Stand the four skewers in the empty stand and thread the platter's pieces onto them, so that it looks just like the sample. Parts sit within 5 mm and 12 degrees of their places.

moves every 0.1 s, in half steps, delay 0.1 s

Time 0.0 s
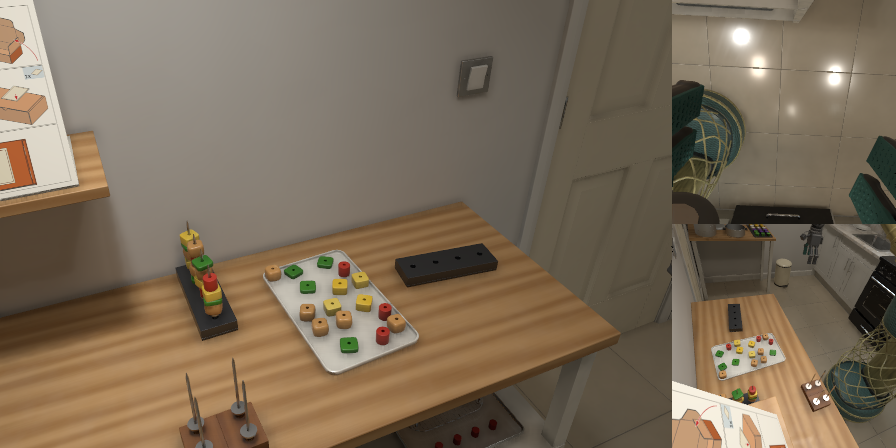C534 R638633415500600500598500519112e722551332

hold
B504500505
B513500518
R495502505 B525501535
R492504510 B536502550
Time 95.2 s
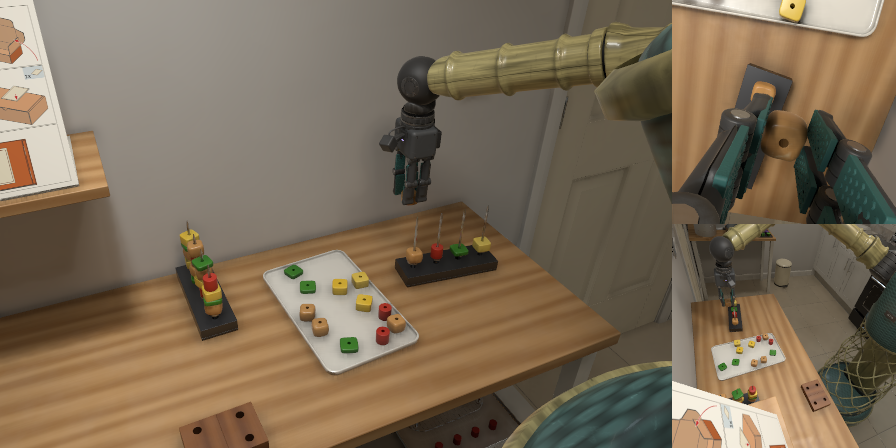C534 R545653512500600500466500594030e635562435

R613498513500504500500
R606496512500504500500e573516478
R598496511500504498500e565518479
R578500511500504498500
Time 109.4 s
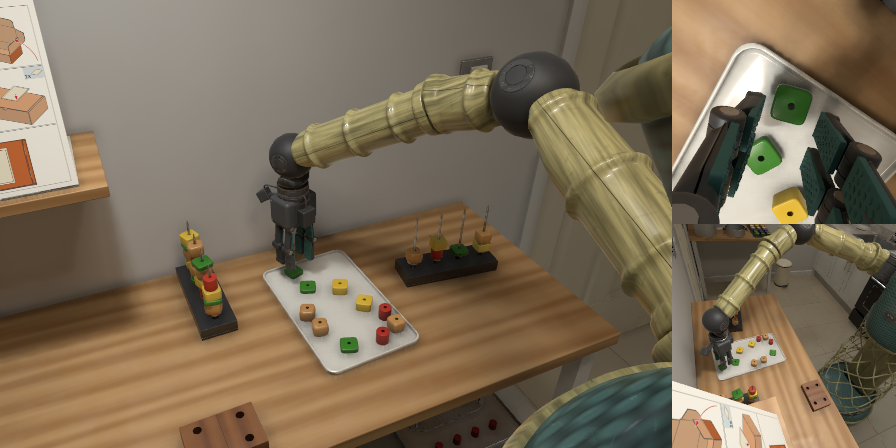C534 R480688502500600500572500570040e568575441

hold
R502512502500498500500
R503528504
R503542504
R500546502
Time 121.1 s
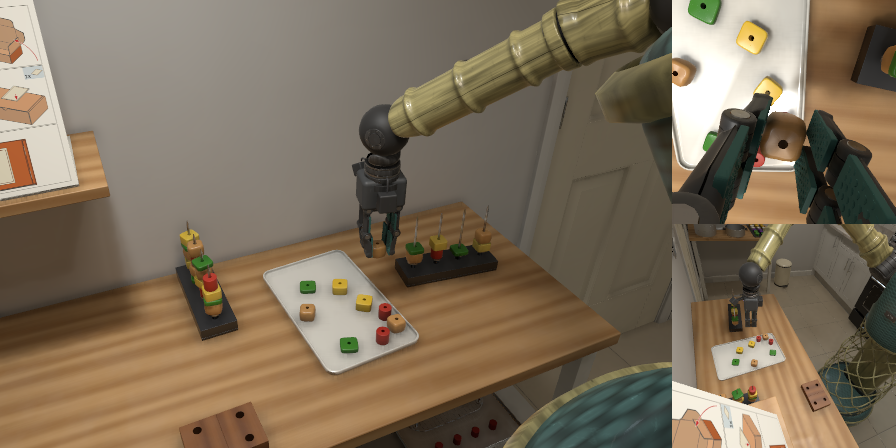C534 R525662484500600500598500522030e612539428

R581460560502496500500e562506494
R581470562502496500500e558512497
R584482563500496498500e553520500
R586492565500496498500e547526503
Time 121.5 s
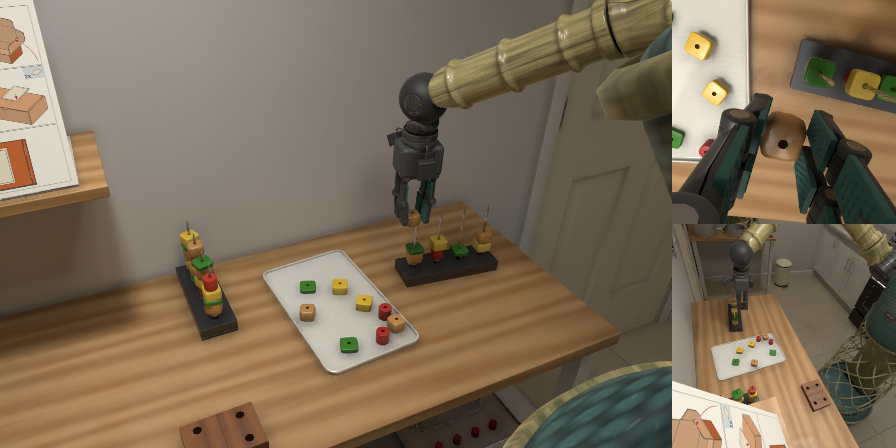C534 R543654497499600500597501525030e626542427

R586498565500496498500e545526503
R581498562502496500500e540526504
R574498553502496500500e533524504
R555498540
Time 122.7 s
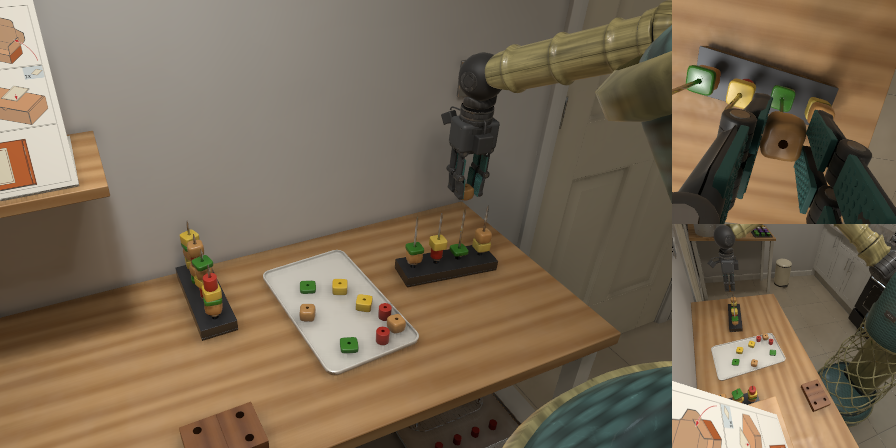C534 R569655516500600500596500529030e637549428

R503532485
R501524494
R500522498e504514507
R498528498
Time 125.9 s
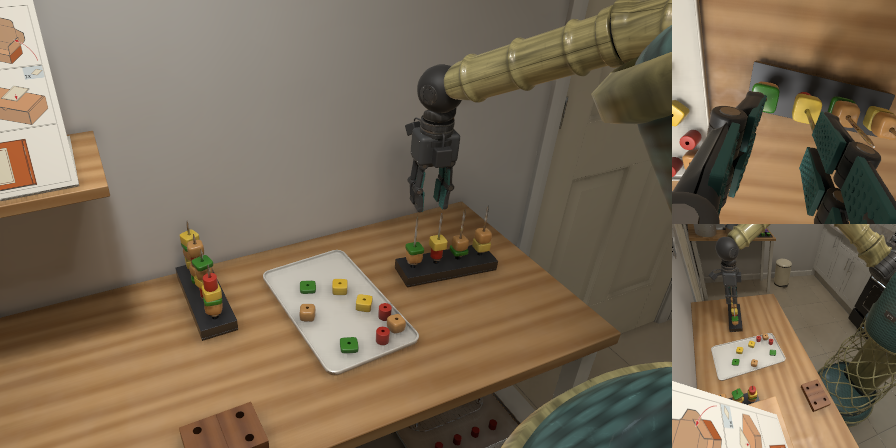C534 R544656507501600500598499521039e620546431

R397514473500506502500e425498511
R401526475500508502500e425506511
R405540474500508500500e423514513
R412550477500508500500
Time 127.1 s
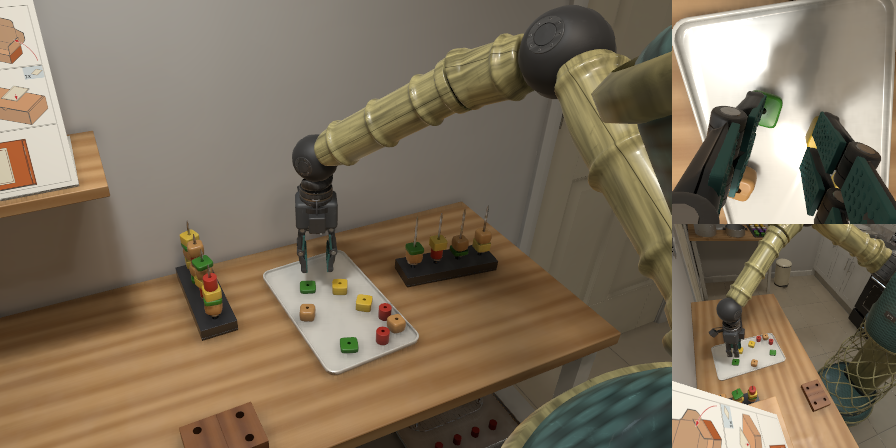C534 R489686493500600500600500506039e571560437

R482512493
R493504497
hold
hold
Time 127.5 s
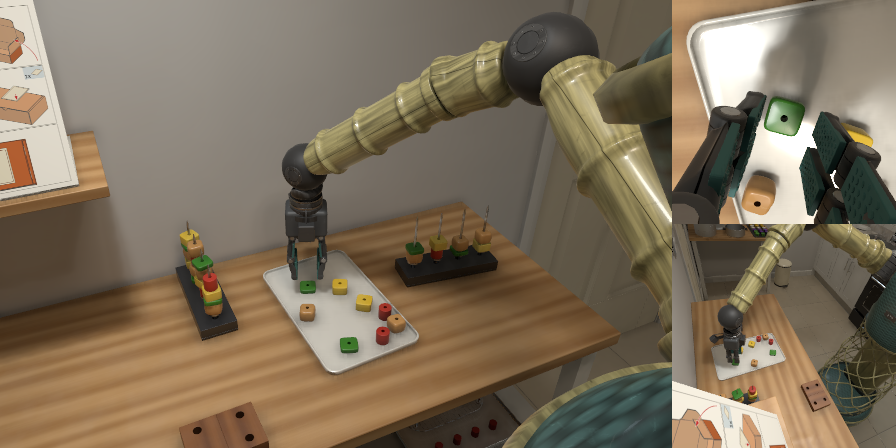C534 R487688492500600500600500504039e569561437

R502512500
R502526500500498500500
R500540500
R500546500e494532511
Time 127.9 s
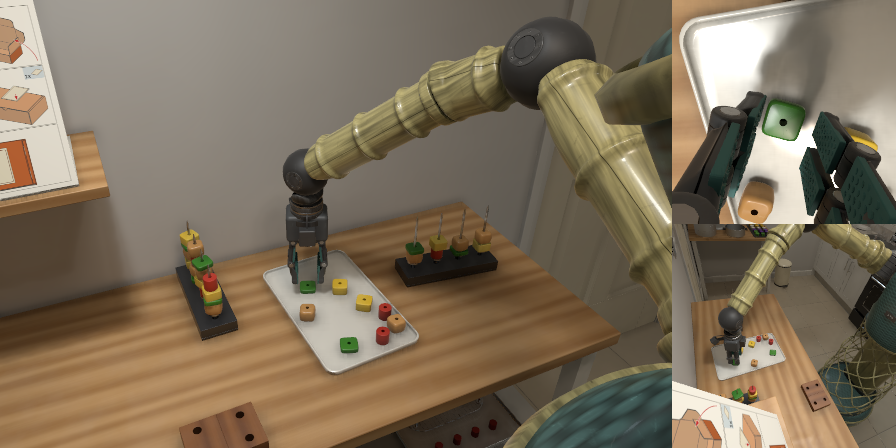C534 R487693492500600500600500505039e567564437

R500538498
R500520500500500500500
hold
hold
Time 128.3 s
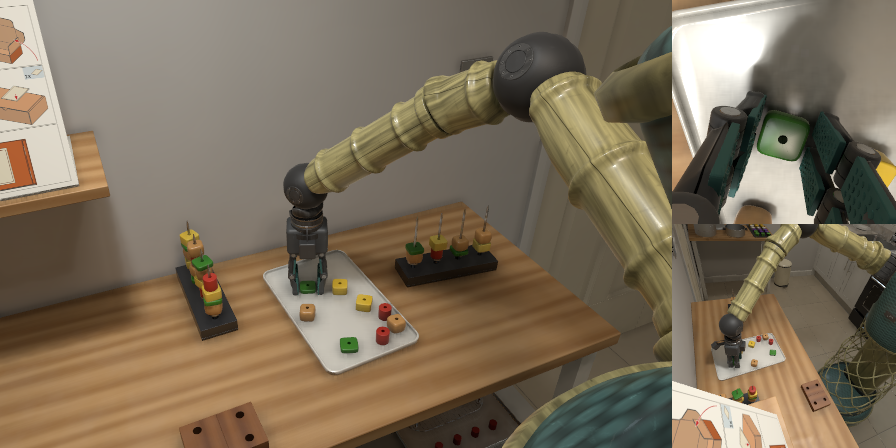C534 R487699492500600500600500505039e567568439

hold
R500500500500500500491
hold
hold
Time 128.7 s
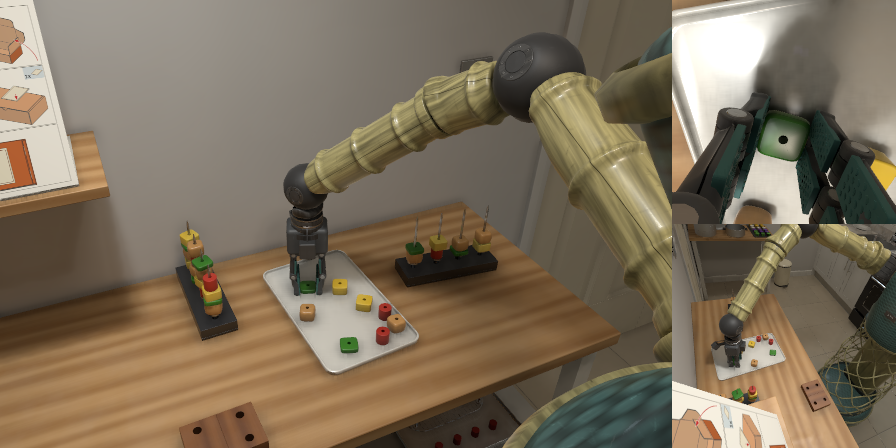C534 R487699492500600500600500505032e567568439

hold
R500488498
R500466498
R511440502
R530416508500496500500e545450491
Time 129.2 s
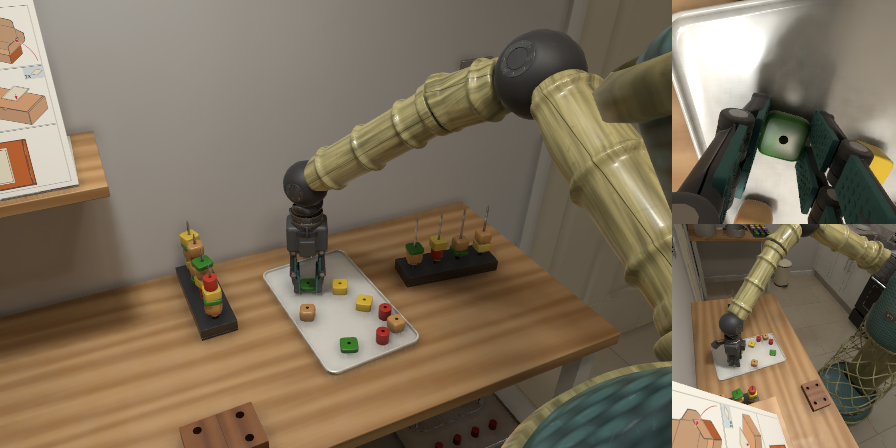C534 R487694492500600500600500505032e569563437

R554410516500494500500e566448493
R576420522500492500500e578452493
R587430526500492500500e584460494
R591434527498492498500e586466491
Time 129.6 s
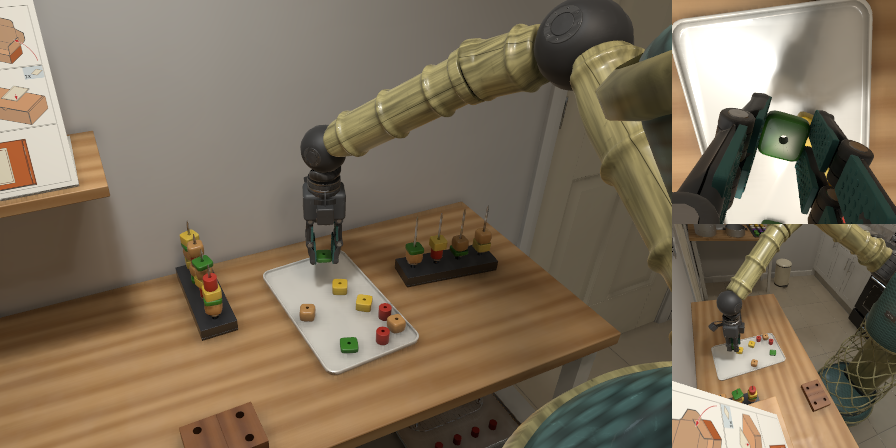C534 R500676496500600501599500510032e585553436

R591436525498494498500e584470490
R591436527500494498500e583472488
R593440527500492500500
R597450528500492500500
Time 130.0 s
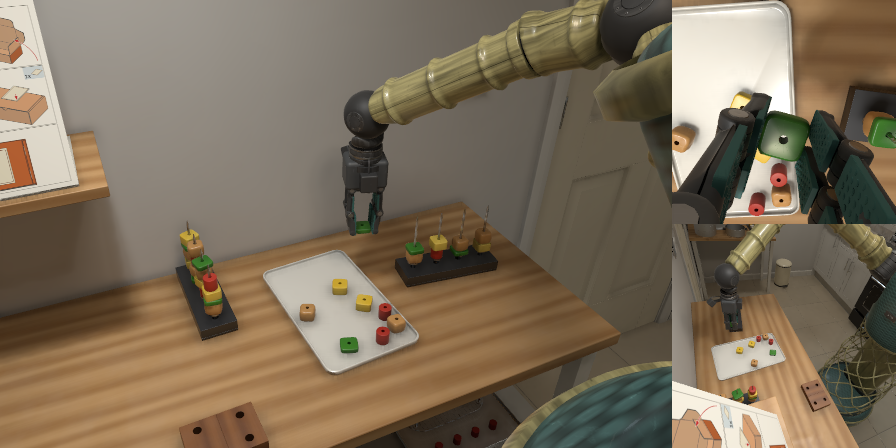C534 R520662502500600500599500515032e604547434

R604466531500494498500e579494489
R606480530500494498500e578504491
R608490532500492498500e578510491
R608496532500492500500e574512492
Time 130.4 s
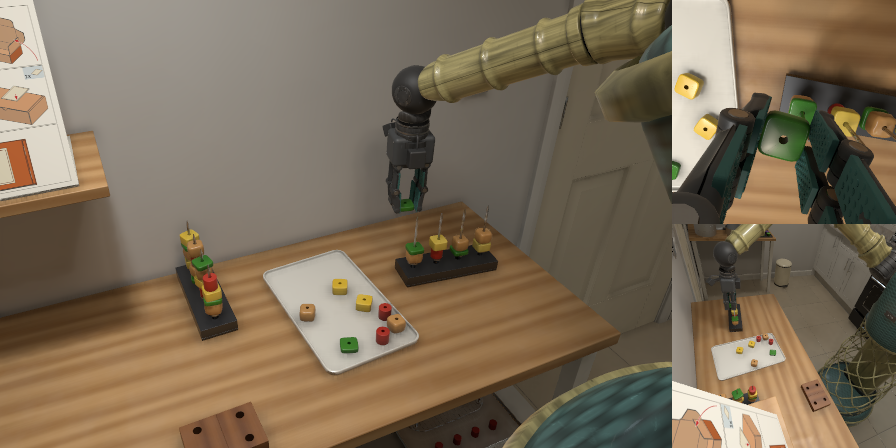C534 R542656509500600500598500521032e621547431

R610498533500494500500e572516492
R610498531500494498500e569518490
R603498529500492498500e563518490
R595498528e557516489
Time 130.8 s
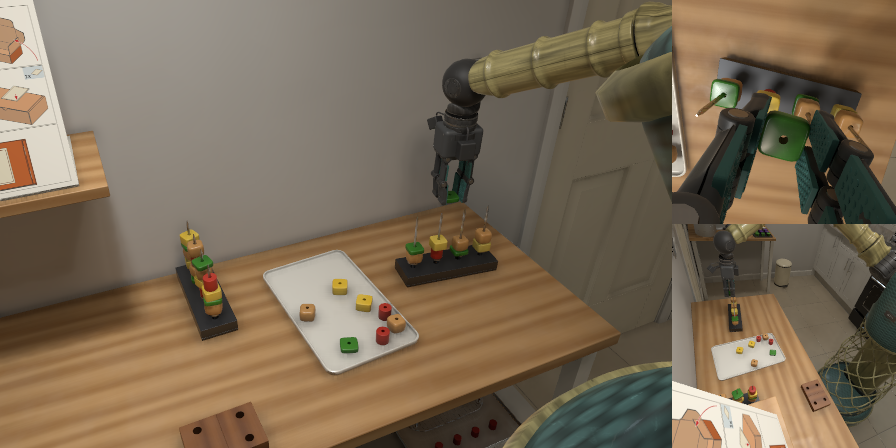C534 R566656516500600500597500526032e637550429

R574498522502496498500e543516492
R549498513502496498500e527510495
R525498505e512504498
Re502500500
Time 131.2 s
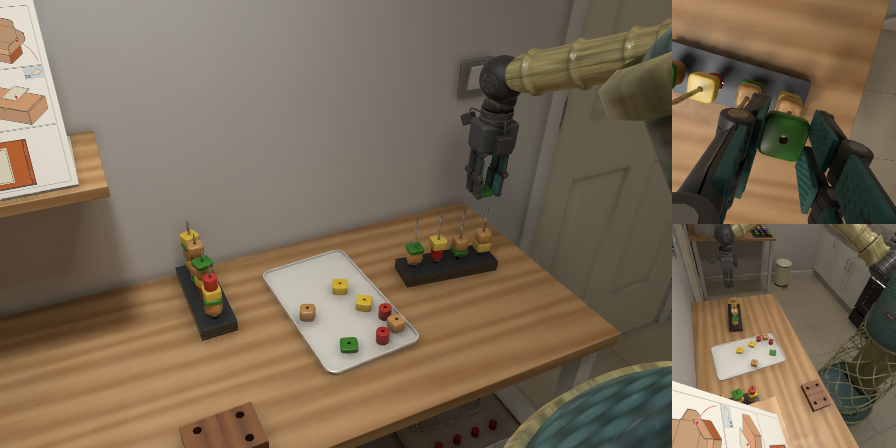C534 R581656520500600500596500529032e644553428

R500498498500500500500
R498498498
hold
R499504496
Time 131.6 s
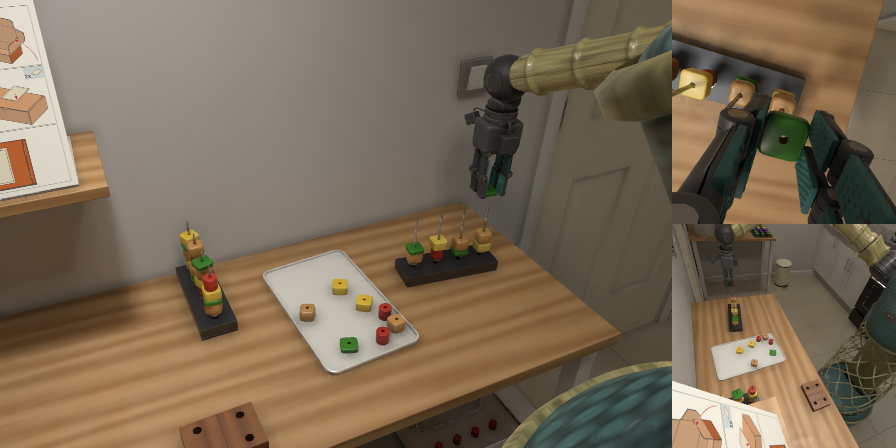C534 R581655521500600500596500529032e644553428

R502512487
R503518485
R504520487
R502520491
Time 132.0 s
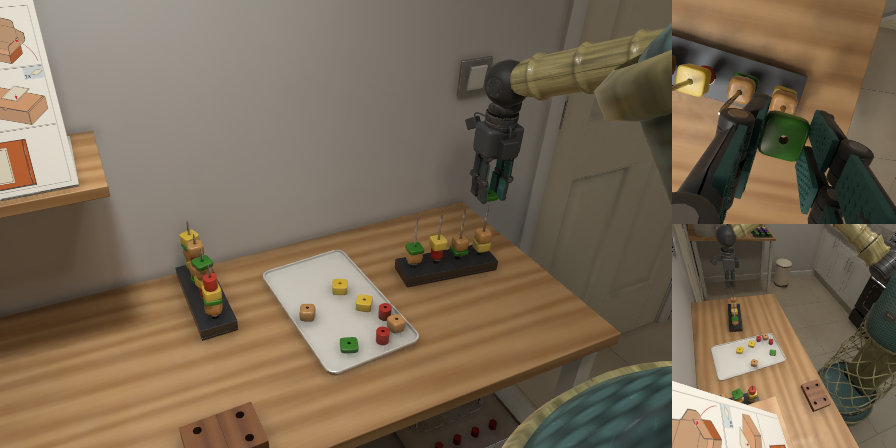C534 R582658519500600500596500529032e645553427

R501520494
R500520498
R500524500
R500532498
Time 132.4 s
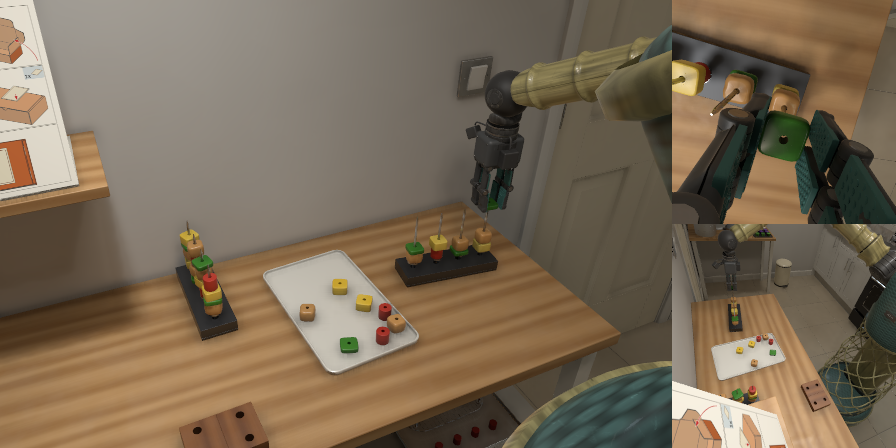C534 R582663518500600500596500529032e645555428

R500544498
R498548498
R498550498e496526513
R500540498
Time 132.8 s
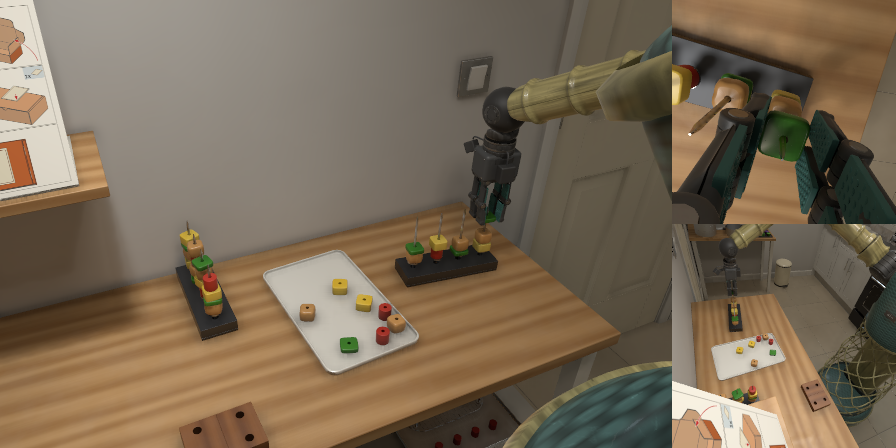C534 R582673518500600500596500529032e643559431

R500524500
R500508500
R498500498
hold
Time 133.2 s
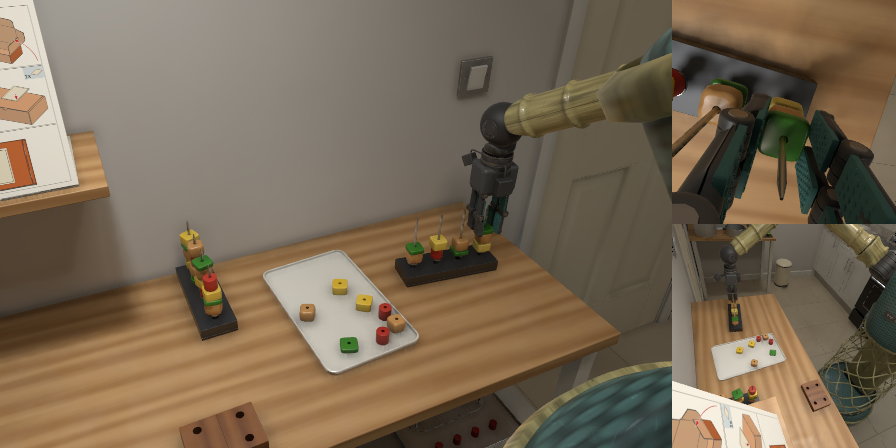C534 R582678518500600500596500529032e643561432

hold
hold
R500500498500500500506
hold
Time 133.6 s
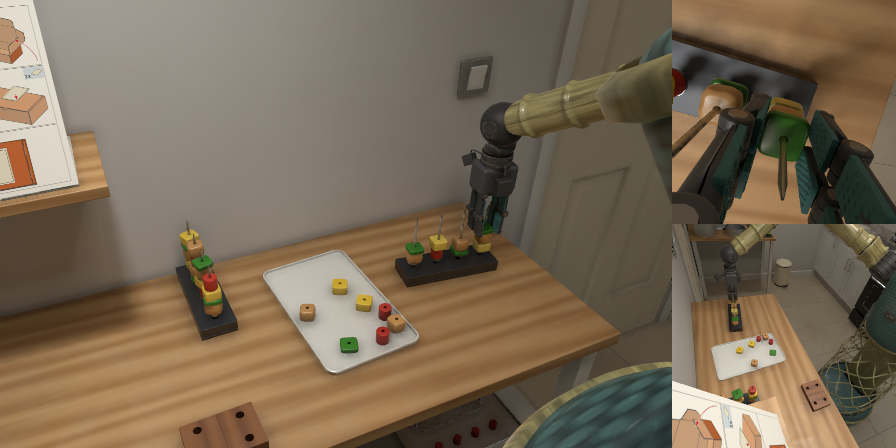C534 R582678518500600500596500529033e643561432

hold
hold
R498486500
R498468498
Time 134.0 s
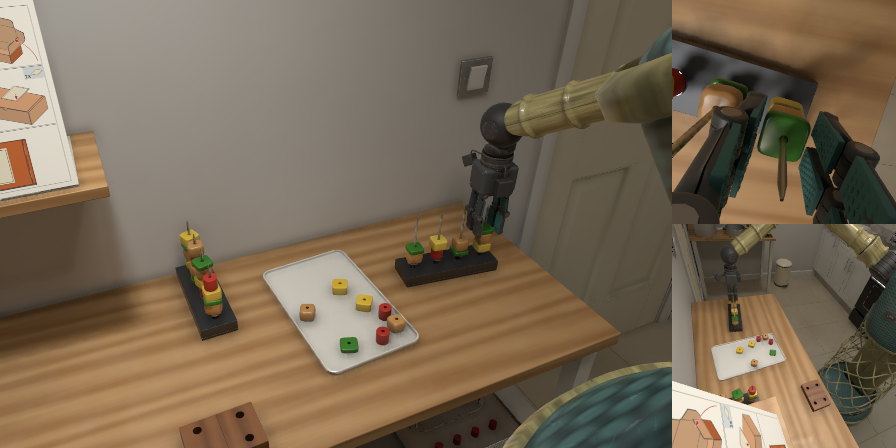C534 R582677518500600500596500529038e643561432

R497440496500502500500
R497412494500504500500e514466479
R482408481500512500500
R458432453500524500500
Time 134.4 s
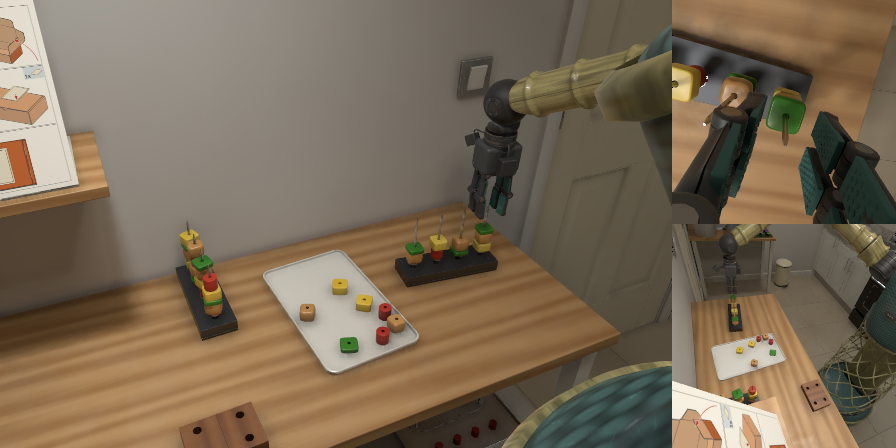C534 R581661516500600500597500525038e645553427

R436462433500532498500e479446478
R425484421500534498500e470450483
R425504419498534500500e463456487
R427518420498534500500e454462493
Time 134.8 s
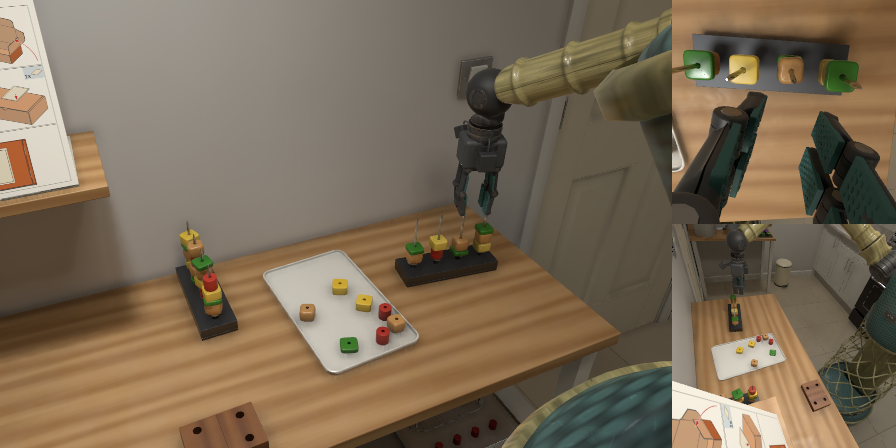C534 R566657500500600500600500501038e639542423

R428530422498534500500e448468496
R428540424498534500500e441470499
R430548426500532500500e433476503
R433550428500532502500
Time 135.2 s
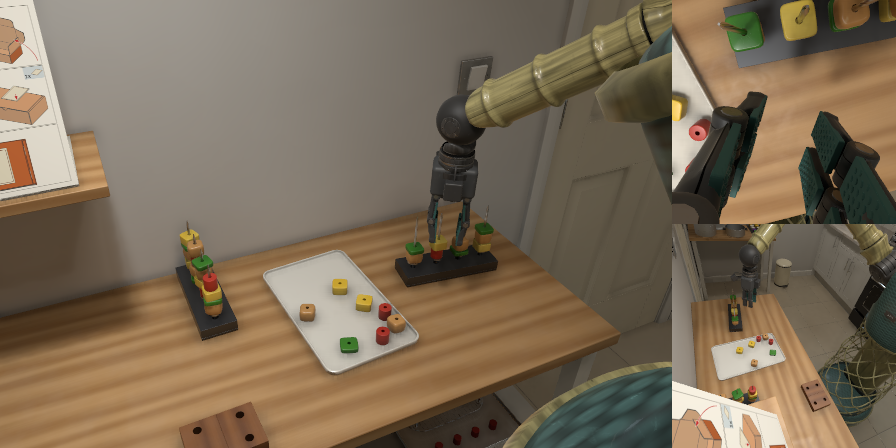C534 R552665484501600500597499476038e626535423

R435552429498534502500
R436552431498534500500e413484505
R435552429500534500500e409488502
R433552430500534502500
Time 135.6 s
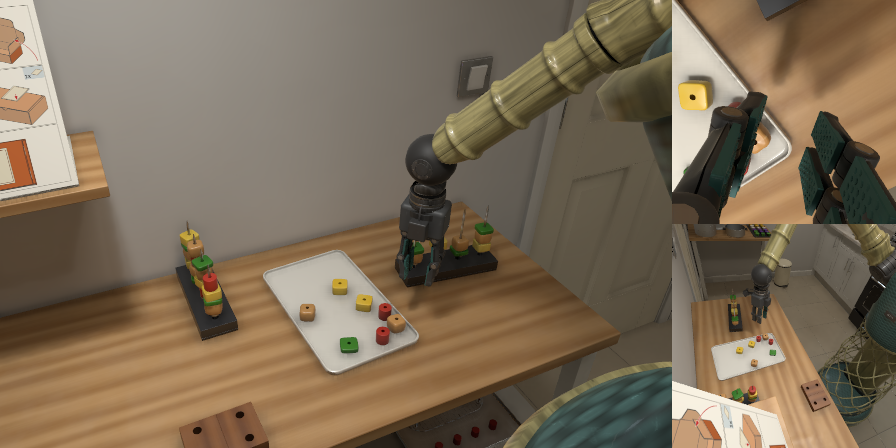C534 R538677469501600500588500452038e606531423

R438548433500532502500
R443542440500528500500
R456534452498522500500e430500495
R471524469498514500500e461504499
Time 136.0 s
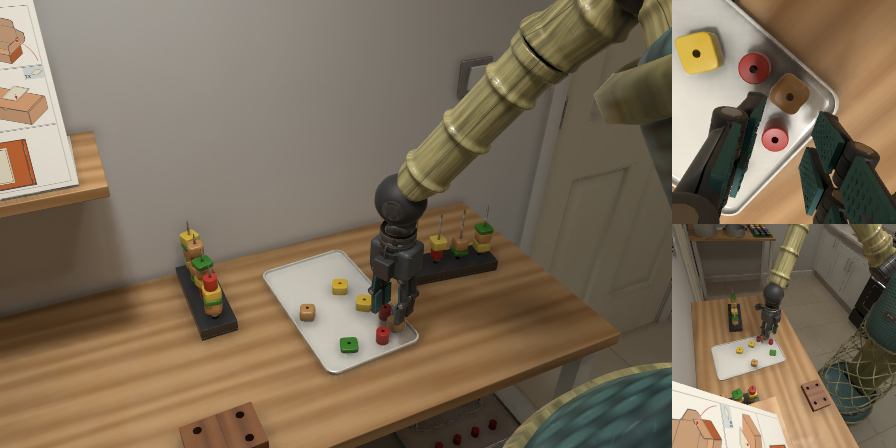C534 R526686456501600500576500434038e586530421

R486512482500508502500e480502500
Re494500499
hold
hold
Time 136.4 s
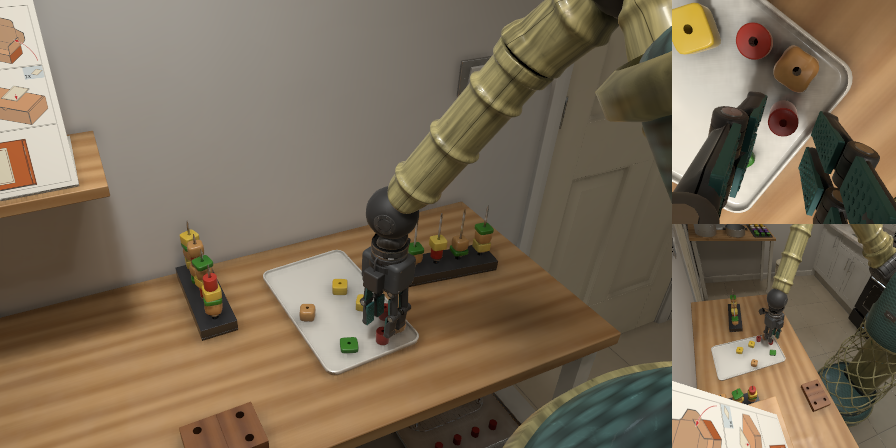C534 R524688454500600500573500432038e583530421

hold
R500512502500500500494
R501526504
R500532502
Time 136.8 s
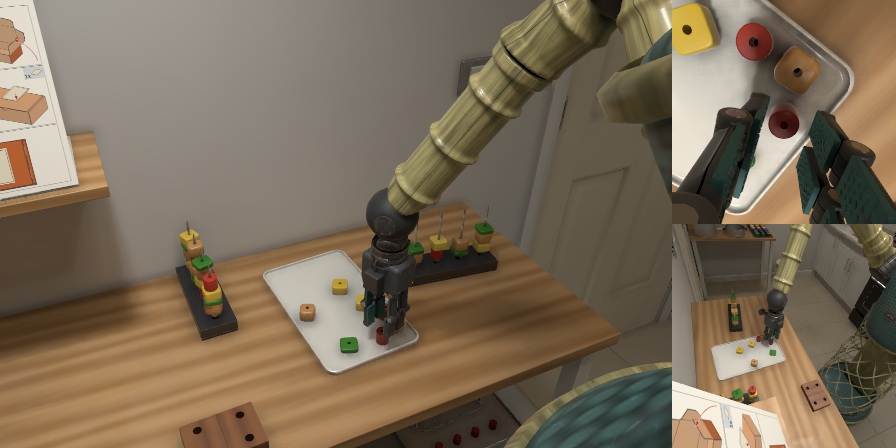C534 R524691454500600500573500432032e581532422

R502530500
R500522500
R500514500
R500508500
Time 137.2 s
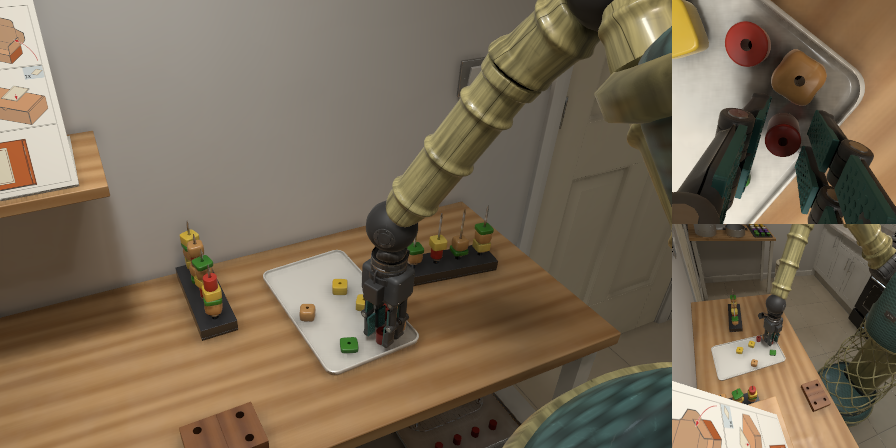C534 R524696454500600500573500432032e579535424

hold
hold
hold
R498498498500500500489
hold
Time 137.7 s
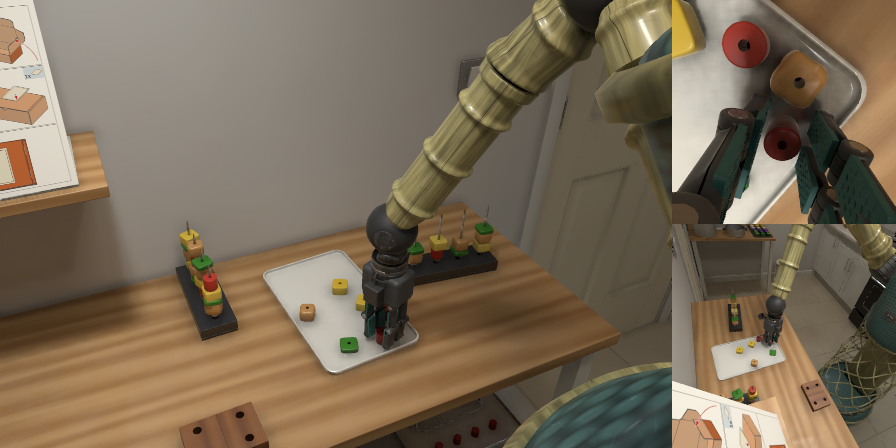C534 R524696454500600500573500432029e578535424

hold
hold
R500490500
R500472500
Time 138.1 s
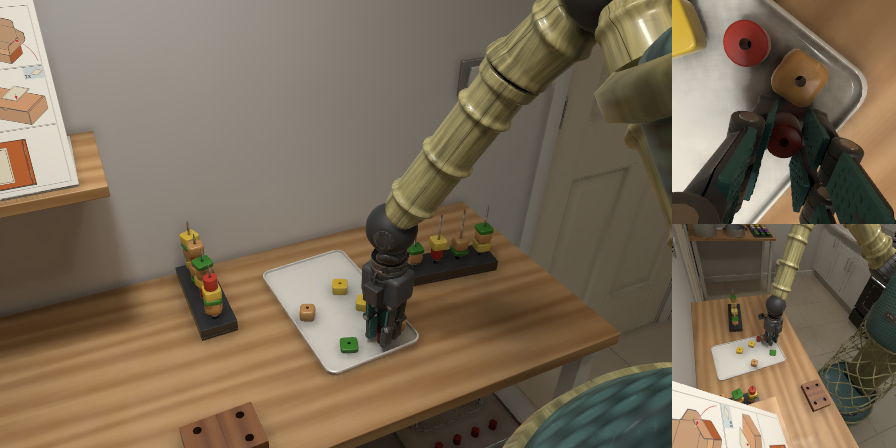C534 R524696454500600500573500432022e579534424

R505448505500502500500e538474486
R516426517500508500500
R530420537498514500500
R543428553498516500500
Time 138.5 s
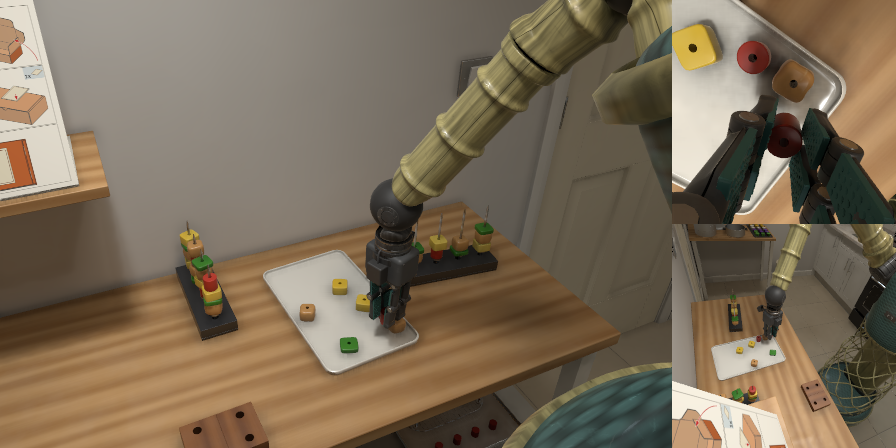C534 R528681458500600500569500428022e589527420

R553440565500518500500e570486492
R557446570500518498500e567494497
R557448570500518498500e558496497
R557448570500518500500e552496494
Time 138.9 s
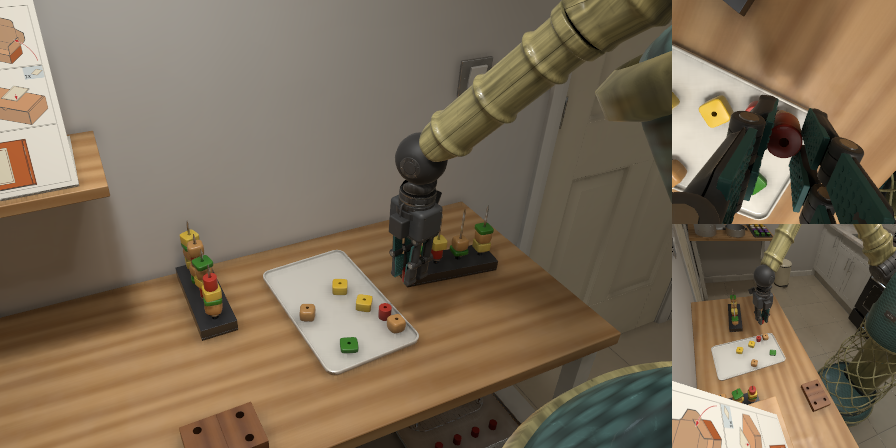C534 R539669473500600500559500419022e604525419

R555448571500518500500e547498493
R557448570500518498500e542500494
R559452572502518498500e536502497
R559458574502518500500e533506502
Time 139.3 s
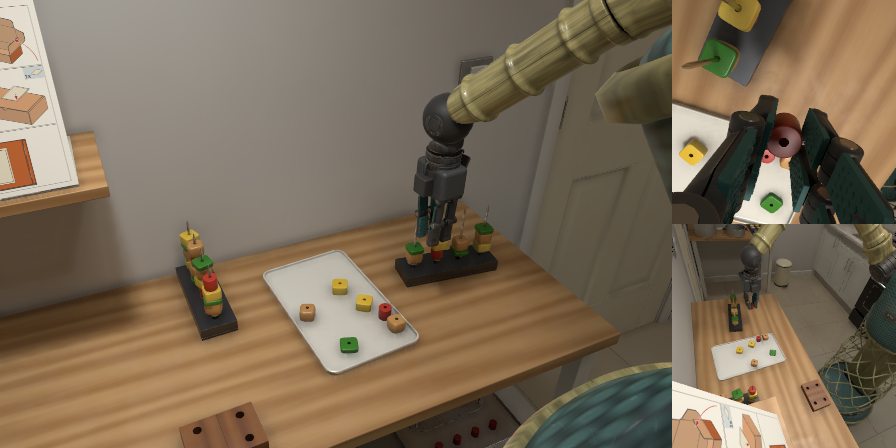C534 R552658489500600500547500412022e614526418

R560470576500518500500e528516509
R562480579500518500500e523524514
R560490576502516500500e518526517
R554494567502514498500e514526518
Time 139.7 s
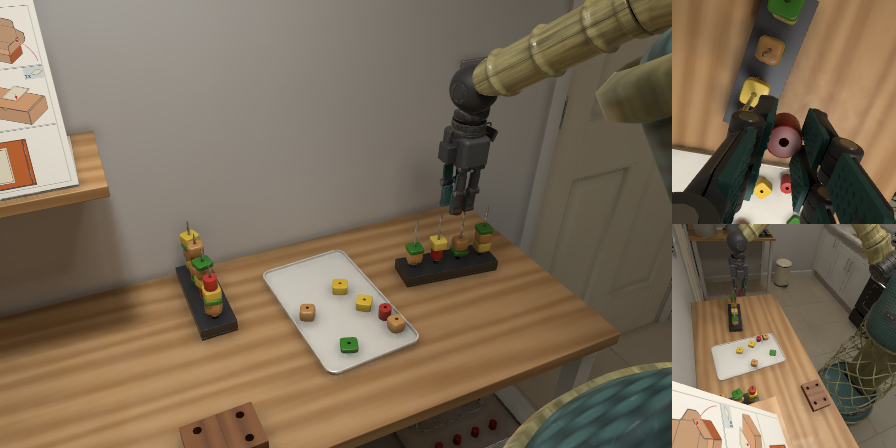C534 R565653506499600500536500407022e620530420

R540498549502512498500
R527500531502508500500
R514498518
hold
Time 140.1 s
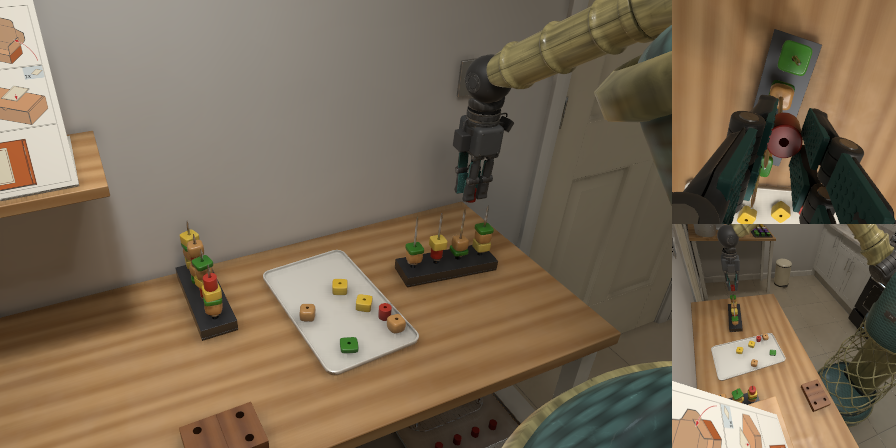C534 R572653514500600500530500405022e621534423

hold
hold
hold
hold
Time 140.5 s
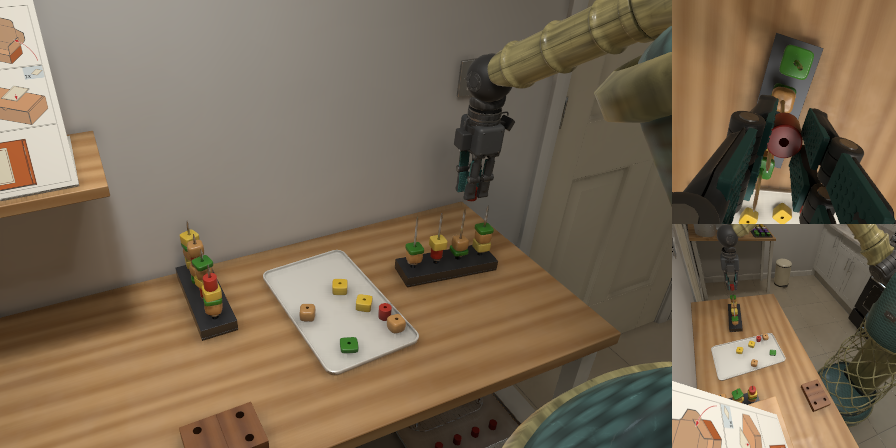C534 R572653514500600500530500405022e621534423

hold
R498498498
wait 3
R491518496
R484534493
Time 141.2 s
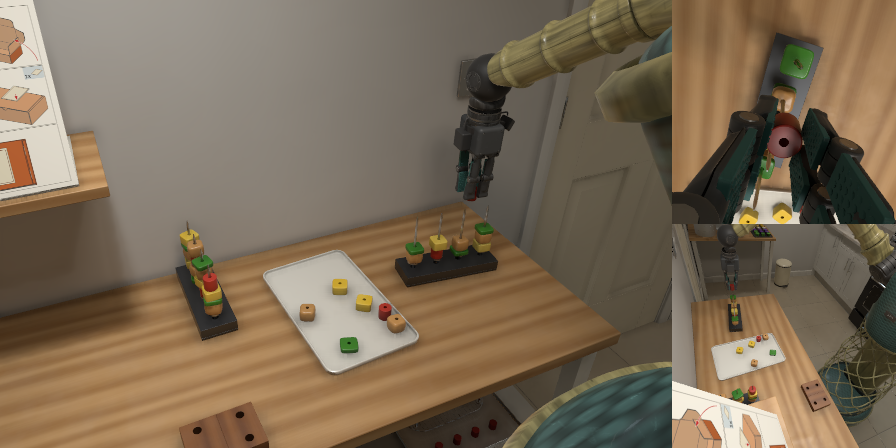C534 R571653514500600500530500405022e620534423

R487534494
R494522499
R500520500
R500528498e500516512
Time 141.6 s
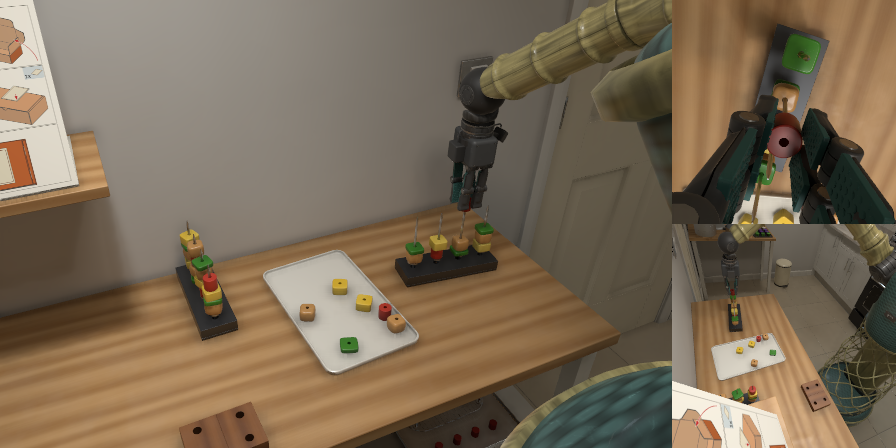C534 R569660513500600500530500405022e618536425

R498544498e499524516
R500556500e494528520
R502560500e490530520
R500556500e490528520
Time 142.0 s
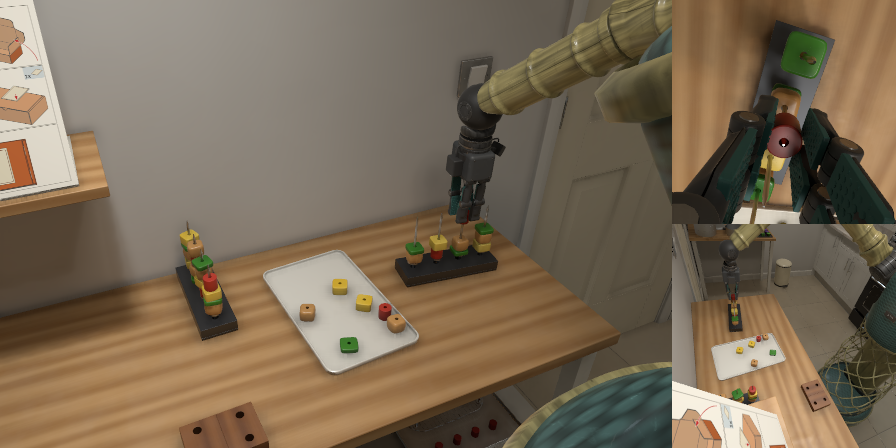C534 R569670513500600500530500405022e617542429

R500538498e494520513
R498518498e497510507
R500506498
hold
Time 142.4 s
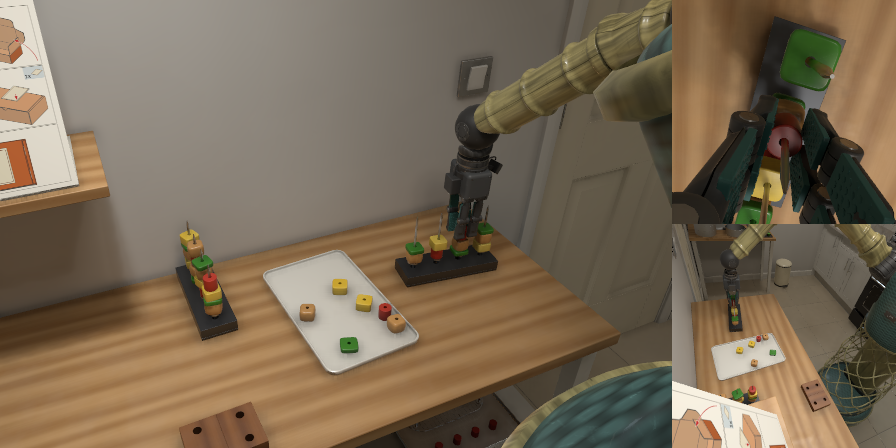C534 R569678513500600500530500405022e616545431

hold
hold
R498498498500502500515
hold
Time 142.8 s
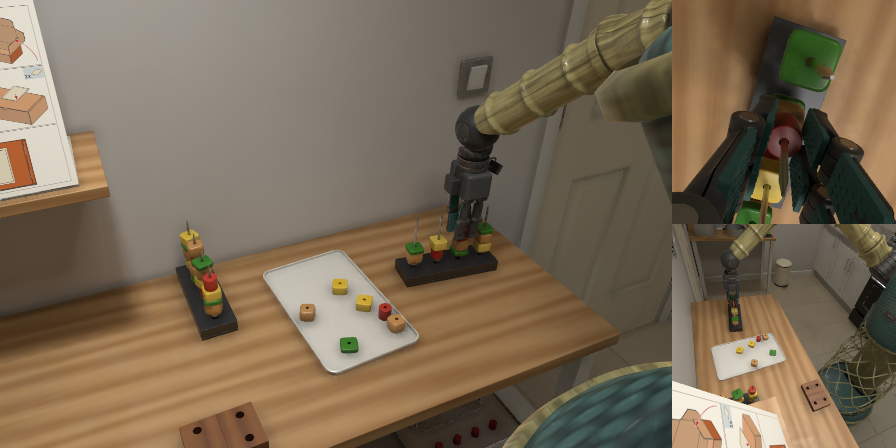C534 R569678514500600500530500405022e616545431

hold
hold
R500488500
R500466498
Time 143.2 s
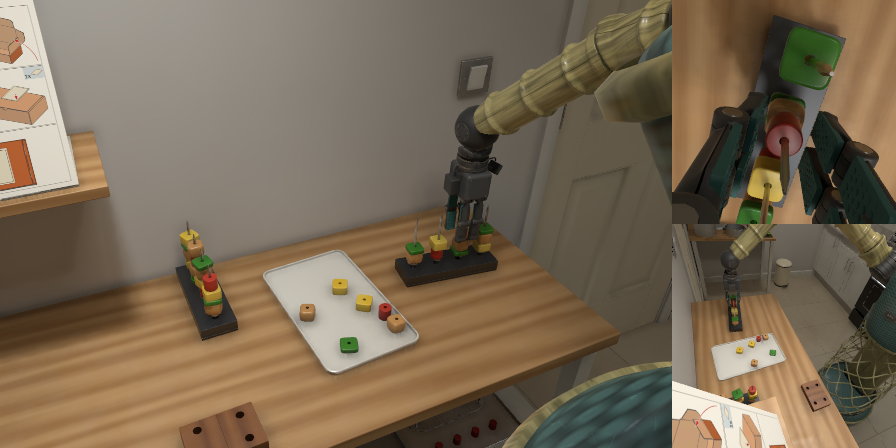C534 R569678513500600500529500404037e616544431

R497436496
R493406495e513456471
R470406483500504500500e500452469
R436434466500508500500e468456474
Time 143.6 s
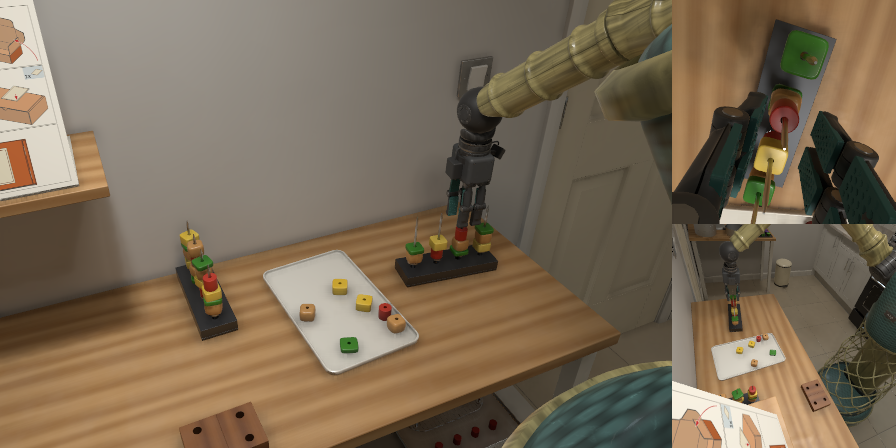C534 R568662513500600501529501404037e617536425

R409468453500508498500e443464481
R396490447500508498500e432472487
R396500447498510500500e429478490
R398506447498510500500e427484490
